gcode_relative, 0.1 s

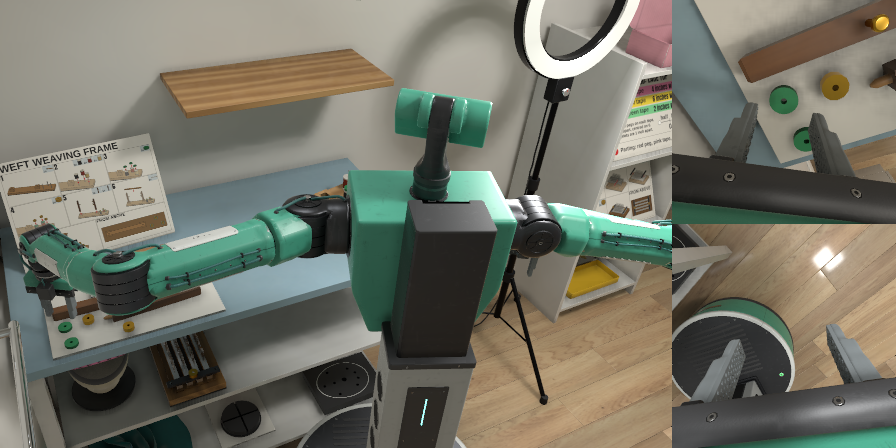R 336 -372 7, 0 0 -100, -16 -99 0, 76. L 121 833 65, 0 0 -100, -16 -99 0, 48. Base. Camera -1032 308 1151, 81 -9 -58, -7 -100 5

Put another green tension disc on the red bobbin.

T2 G91 G1 X0.3 Y0.6 Z-10.5
